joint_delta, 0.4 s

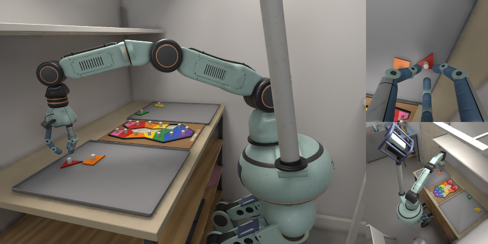R joints -27 51 41 -5 77 41, 590 306 64, 2 1 -100, 97 -22 2, 26, tips 0 -21 147, 18 11 147, -18 10 146. Torso joints 154. Base. Camera -13 917 404, 28 -90 -33, -96 -28 -4

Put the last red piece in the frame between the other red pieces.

R503515504501490499501t500500500i500500500m500500500 B500500500
